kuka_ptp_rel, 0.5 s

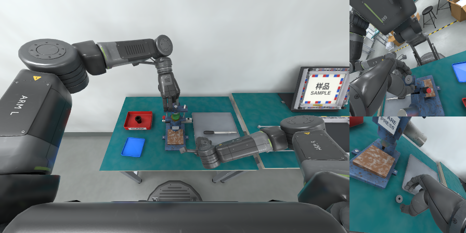R joints 65 37 -118 124 12 -85 118, 327 -135 801, 0 0 -100, 99 -17 0, 44, tips 15 17 124, 24 76 126, 6 76 125, -10 40 66, -21 39 59. L joints 101 13 -106 67 138 -96 -112, 431 37 1059, 0 1 -100, 96 29 0, 29, tips 16 -24 125, 24 -69 126, 6 -68 126, -10 -43 56, -22 -42 51. Torso joints 359. Base. Head 0 52. Camera 71 -1 1443, 61 0 -79, 0 -100 0

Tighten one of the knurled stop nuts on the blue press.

R: PTP_REL {A1 -0.08, A2 0.02, A3 -0.05, A4 -0.16, A5 -0.09, A6 0.18, A7 0.02}
R: GRIP(44.3)
L: PTP_REL {A1 11.93, A2 16.93, A3 -12.94, A4 29.08, A5 -2.37, A6 48.62, A7 55.92}
L: GRIP(29.9)
L: SET_thumb({thumb_x -0.1, thumb_y -1.1, thumb_z 0.0})
L: SET_index({index_x -1.0, index_y 0.1, index_z 0.0})
L: SET_middle({middle_x 0.0, middle_y -1.5, middle_z 0.0})
L: SET_ring({ring_x 0.2, ring_y 2.7, ring_z 5.6})
L: SET_little({little_x -0.4, little_y 1.5, little_z 6.8})
SET_torso({t1 0.8})
